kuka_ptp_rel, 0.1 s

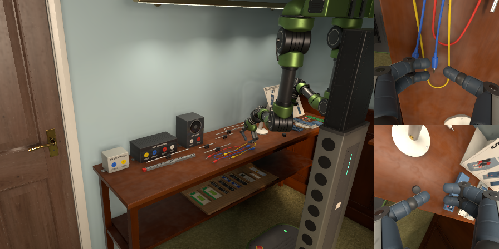R joints 24 -8 113 20 -111 30, 439 -344 161, 44 -19 -88, 50 -76 42, 20, tips 0 -19 129, 12 18 131, -12 18 131. L joints -37 -5 89 -33 -53 -128, 434 17 40, 5 0 -100, 100 3 5, 20, tips 0 19 130, 12 -18 131, -12 -18 131. Torso joints 789. Base. Camera -678 1368 820, 74 -57 -37, -60 -80 2

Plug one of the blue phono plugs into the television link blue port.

R: PTP_REL {A1 0.04, A2 -0.04, A3 -0.01, A4 -0.01, A5 0.03, A6 -0.05}
R: GRIP(20.6)
L: PTP_REL {A1 -0.07, A2 0.03, A3 -0.20, A4 -0.12, A5 0.11, A6 0.20}
L: GRIP(20.5)
